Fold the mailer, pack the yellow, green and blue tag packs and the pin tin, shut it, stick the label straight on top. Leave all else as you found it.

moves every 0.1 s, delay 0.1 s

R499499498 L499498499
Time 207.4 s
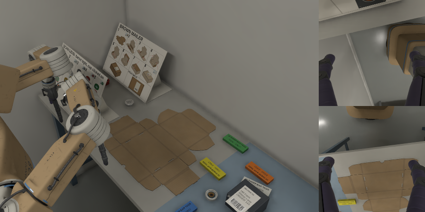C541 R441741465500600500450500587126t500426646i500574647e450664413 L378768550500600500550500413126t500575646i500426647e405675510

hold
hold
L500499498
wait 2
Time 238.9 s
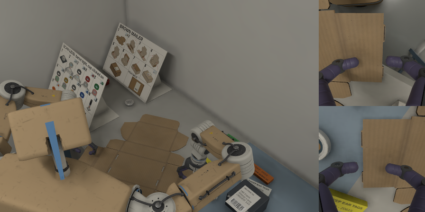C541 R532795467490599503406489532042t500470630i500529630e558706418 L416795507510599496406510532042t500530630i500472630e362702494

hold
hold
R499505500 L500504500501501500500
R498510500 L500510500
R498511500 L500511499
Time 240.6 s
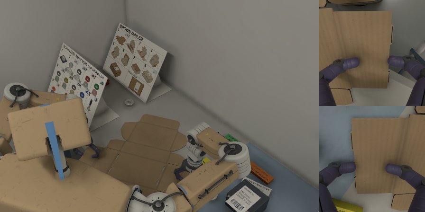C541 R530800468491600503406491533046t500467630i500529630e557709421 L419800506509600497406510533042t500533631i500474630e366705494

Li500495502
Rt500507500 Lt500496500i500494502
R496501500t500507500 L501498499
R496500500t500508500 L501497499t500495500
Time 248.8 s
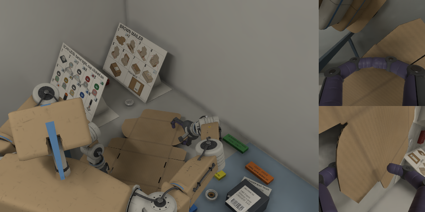C541 R518786529448568552452426548048t500467630i500532631e541721437 L445798462514599497456509589000t500507628i500497629e396700486

L521487514511495486500t500502500i500501499
R498498498 L529494519515493481500t500503501i500499500
L534497522518492477500i500498500
L535499523519492476500t500501500i500499499
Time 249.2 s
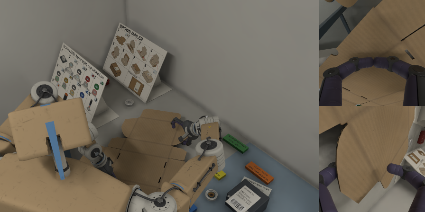C541 R518786529448567552452426548048t500467630i500531630e541721437 L456794470535592516450505587000t500510629i500495630e395697486

L534501521519492477500t500498498i500503497e518522494
L529504517516493480500t500490493i500515489
L520508513512495485500t500484489i500523481
L508512506t500486490i500521482e498528503
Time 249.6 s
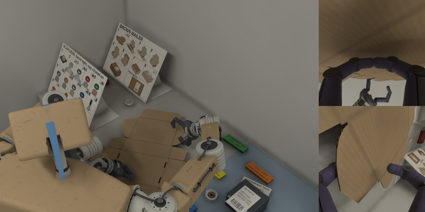C541 R518786529448567552452426548048t500467630i500532630e541721437 L471795479557571541442501581000t500508627i500497628e402706484

L501514501503499497500t500491493i500516488e494526505
L498513499t500491494i500516489
L498510499t500486490i500522482
L498507498t500485490i500523482
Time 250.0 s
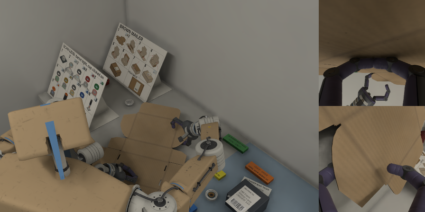C541 R518786529448567552452426548049t500466631i500532630e541721437 L472799481560566545440500580000t500508626i500497627e402716485

hold
hold
R498496497503497498500 Lt500484490i500524482
R497495495505493495500t500503500
R496495492509488491500
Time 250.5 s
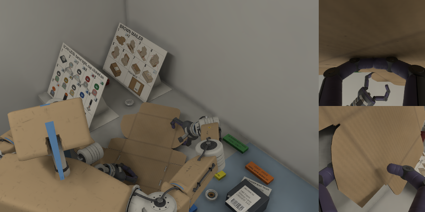C541 R518786529448567553451426545049t500466631i500532630e541721436 L472799481560566545440500580000t500508626i500497627e402716485

R495495490512484488500t500503500
R494494489513483486500t500503500 Lt500483490i500525481
R493493488513482486500t500502500
R493494488513482486500t500502500 L498506498
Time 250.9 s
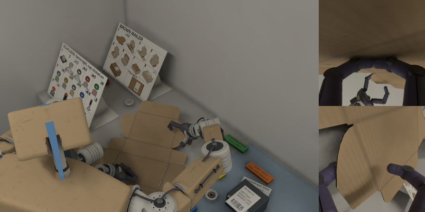C541 R516784526448567553431430520048t500467632i500532630e546718433 L472799481560566545440500580000t500507627i500497627e402716485

R494494488514482486500t500502500
R494493488514481487500t500502500e506489494
R494492487513481487500e505487495
R494491485513481487500e506487494
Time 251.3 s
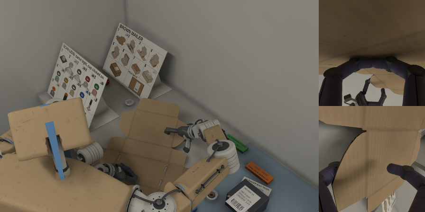C541 R514782521447567552417446485049t500466633i500532630e550714429 L472799481560566545440500580000t500507627i500497628e401716485

R494489483513481487500t500503499e507484493
R495487482512481488500e506484492
R496487480511480488500e508488490
R496488477511479488500e509490488
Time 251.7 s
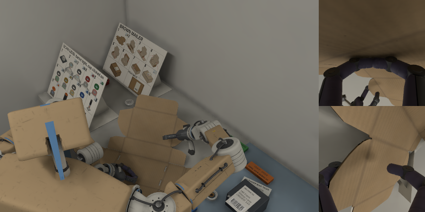C541 R512778514446567550418468453049t500466633i500532630e553707425 L472799481560566545440500580000t500507627i500497628e401716485

R496488475511478488500e508491488
R495488472511477489500e508491487
R495489470510477491500e507490487
R494491468509477492500t500504499e508493486
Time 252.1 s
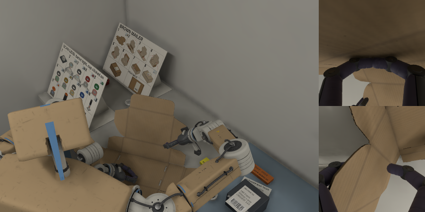C541 R511774504442569544434492425049t500466633i500532630e557703419 L472799481560566545440500580000t500507627i500497628e401716485

R494493465509478492500e508496485
R493497464507480494500e509498484
R493501462505480495500e508501486
R493505463504482496500e506501488
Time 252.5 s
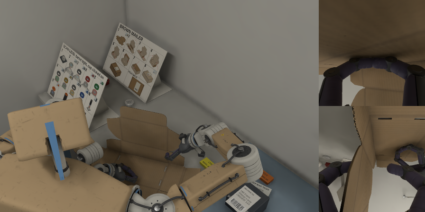C541 R509771489437570534461510408047t500468632i500532630e562701411 L472799481560566545440500580000t500507627i500497628e401716485

R493509465505484497500e506504488
R493513469505486498500e508509488
R494515472506488498500
R495516477506490498500
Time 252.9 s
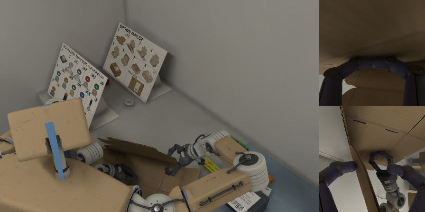C541 R506776473434571524485519403047t500468632i500532630e565703404 L472799481560566545440500580000t500507627i500497628e401716485

R496513482505492498500e504510493
R500498502499501500500t500501500e501506501
R504481524492510502500
R505477535491515503500
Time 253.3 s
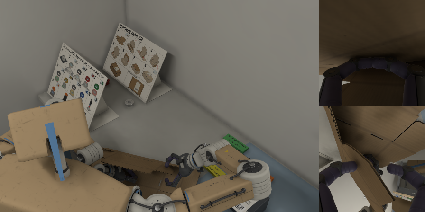C541 R505780468433571522493524403046t500469632i500532630e567706402 L472799481560566545440500580000t500507627i500497628e401716485

R505481538493517503500
R506487538494518503500t500499500
R505492537495518503500
R504496534495518504500
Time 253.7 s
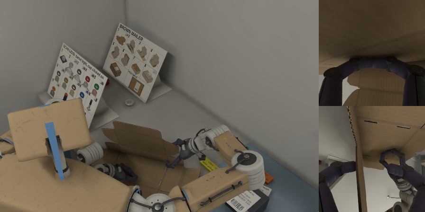C541 R508772484436571529469511405046t500469632i500532630e563704409 L472799481560566545440500580000t500507627i500497628e401716485

R503499530494518505500
R504502526494517505500
R506504523494517505500t500500498
R510504517494515505500
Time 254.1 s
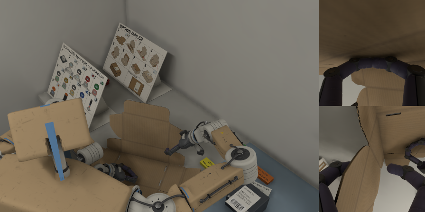C541 R510772498440570539445499416047t500468632i500532630e560707416 L472799481560566545440500580000t500507627i500497628e401716485

R516504511495513505500
R525502503496509503500
R530501496498506502500
R526500495
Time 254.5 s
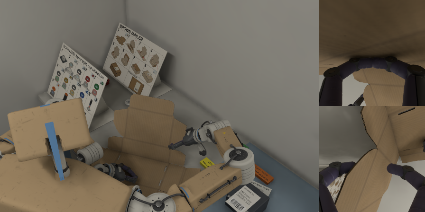C541 R518774503443569544431489428047t500468630i500532630e560710417 L472799481560566545440500580000t500507627i500497628e401716485

R518499495500501500500
R508498498
R502499499
hold
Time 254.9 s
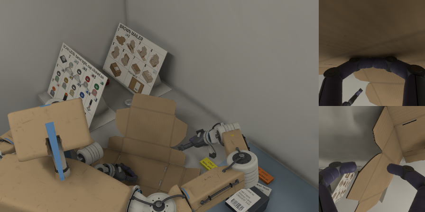C541 R527774502443569545429487430047t500468630i500532630e561710414 L472799481560566545440500580000t500507627i500497628e401716485

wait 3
R499499500
R499499501
hold
hold
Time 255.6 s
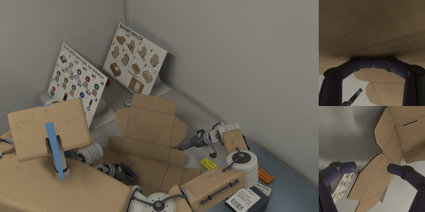C541 R527775502443569545429488430047t500468630i500532630e561710414 L472799481560566545440500580000t500507627i500497628e401716485

hold
R500499496498501500500t500504500i500495501 L499500498t500487492i500521484
R501499491496501499500 L498492498499500501500t500501500i500503496
R503499483494501498500i500495500 L491481499496497503500t500518502i500480501e496488502
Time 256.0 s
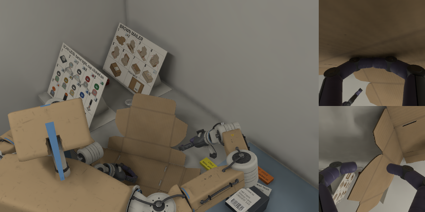C541 R527775501444570544429486431044t500470630i500530631e561710414 L472799481560567544441500580000t500507628i500497629e401716485

R504499476492502497500t500506500i500495500e503488493 L480473499492493506500t500523501i500473502e495478502
R501500473489503495500i500495500 L465475501486488510500t500522502i500473503e488470505
R496501473487503493500i500495500 L453479502481483514500e480468506
R487502476486503491500t500502500i500495500 L448481504479481516500e473470507
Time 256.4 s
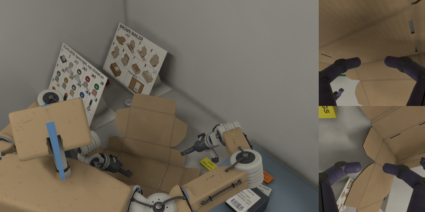C541 R529776491449578536425481436032t500476630i500524631e563705410 L461789481547579539431505572041t500530630i500472630e398707487

R479503478485504489500t500502500i500495500 L446481504478480517500e469467505
R472504481485505487500t500503500i500495500 L445481503478481516500i500499500e465468503
R469504483485505486500t500503500i500495500 L447482502478482516500e466476502
R468504485486504486500t500504500i500495500 L454484501481487515500e472481500
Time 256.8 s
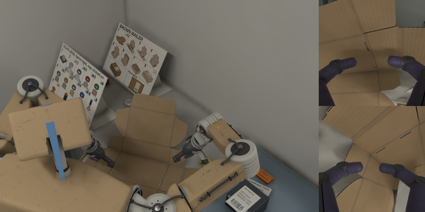C541 R520778482466592521418482446023t500478630i500518631e559699414 L438782482518596520412506548048t500533630i500468631e384693489

R469505488488504488500t500504500i500495500 L465487498485496512500e482484497
R471506494492503493500t500504500i500495500 L484495492493511507500e496491497
R473507500495501498500t500504500i500495500 L503502487501525501500e508499498
R475509505498500502500t500504500i500495500 L513506485505532498500e513501498
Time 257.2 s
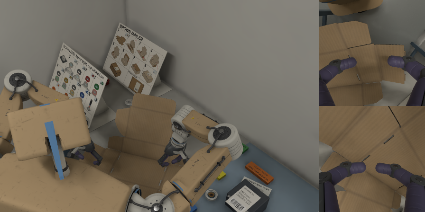C541 R508781478480598508413486453013t500483631i500513631e549695426 L426779480505600505414501551048t500533630i500468631e376687489

R476510509501500505500t500504500i500495500 L516507484507535497500
R477510511503499506500t500504500i500495500 L516507484508536496500
R477509511503499505500t500504500i500495500 L516507484508535496500e512510501
R476509510502499505500t500505500 L516507484509535497500
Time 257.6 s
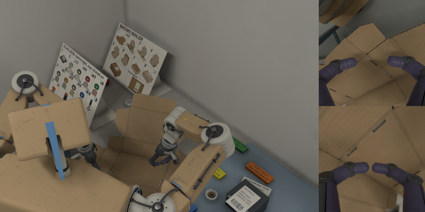C541 R497786483474596508415481452003t500488631i500507631e544699432 L434783474513598511452497587048t500533630i500468631e382687487

R477510511502499506500t500505499 L516508484510535498500
R477510511503499506500t500505499 L517508484512534498500
R477510510503499506500t500502498i500496497 L516507484513534499500
R479509509502500505500i500495497 L516507484513534499500
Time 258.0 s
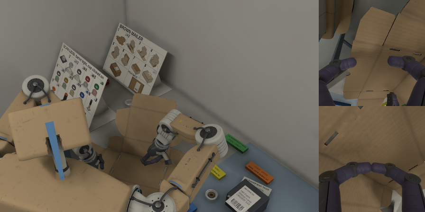C541 R487791488466593511417475450000t500492631i500506632e540705437 L442786468523596517501482598048t500533630i500468631e391691486

R482507508502500504500t500501498 L516507485512533499500
R487504506502500503500i500496498 L511505488510525499500e513504495
R491503503 L507503492507517499500
R496500500501500501500 L503501496503508499500
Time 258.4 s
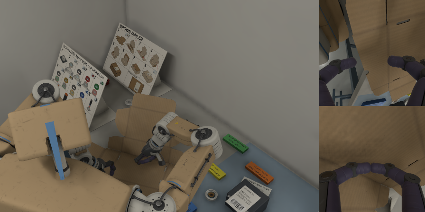C541 R480794491460591512419472449000t500491630i500504630e537710439 L448789462532592521542467585048t500533630i500468631e399693482

hold
Ri500497498
hold
R499499499t500501499
hold
R499502499 L499502499
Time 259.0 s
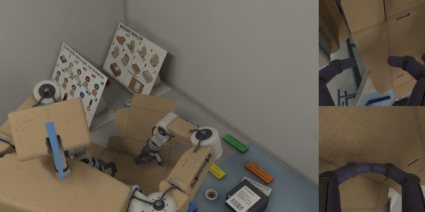C541 R480794492460591513419471449000t500491630i500504630e537710439 L449790462534592520545465582048t500533630i500468631e400693482

R499507499500499500500i500498499 L499507499
R499510499 L500515499
R500510499 L499524499
R500509499 L500525502
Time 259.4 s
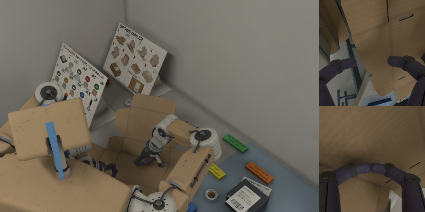C541 R480797492460591512420471448000t500491630i500504630e536712440 L449794462534592520545465582048t500533630i500468631e401697483

R499509498 L502519508
R499509498 L504510513
L504502517
Rt500499501 L504495517498501501500
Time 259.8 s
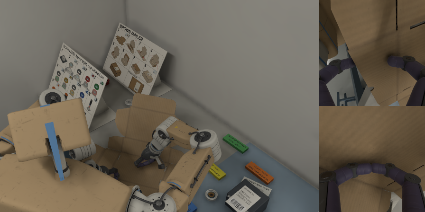C541 R480799492460591514419473448000t500493628i500505630e536713440 L450802465534592520545465582048t500532629i500468631e400705485

R498508497 L503486511496501503500
R498508497i500498498 L503479506494501505500e491481501
Ri500498499 L505476507492502506500e491479500
Rt500498502 L508477511491502506500i500503499
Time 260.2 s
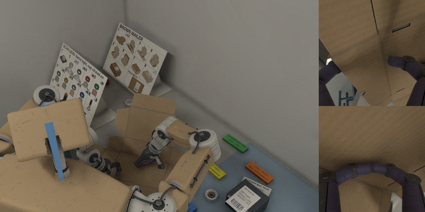C541 R480799492461591514419473448000t500493627i500505630e536713440 L451798470530594515547472583051t500533630i500465631e396701487

L510479515491502506500i500505499
Rt500504499i500488493 L512483519491501505500i500508499
Rt500511494i500479484 L514487521491501505500i500512498
Rt500515490i500474478 L514492522492501505500i500514497
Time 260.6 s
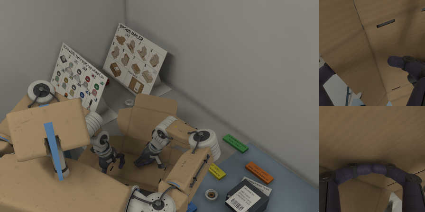C541 R480798492461591514419474448000t500493626i500505629e536713440 L455790475522598502552487584057t500533630i500459632e394696486

Ri500475480 L513496523494501504500i500516497
Rt500515490 L512500522495501503500i500517496
L510503520i500516495
Ri500475480 L503500509i500514495
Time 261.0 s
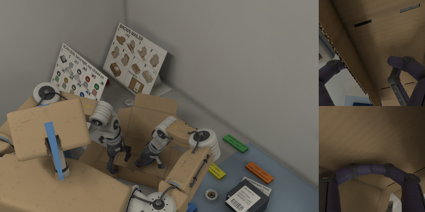C541 R480799493461591514419474448000t500493627i500504628e536713440 L460790484515598491554499584052t500533630i500464632e399698484

Rt500516490i500474480 L492493493i500513495
L483486483500498499500
Rt500512492i500479484 L477482484500495499500i500506498
Rt500509494i500484488 L475479490499491498500i500502500
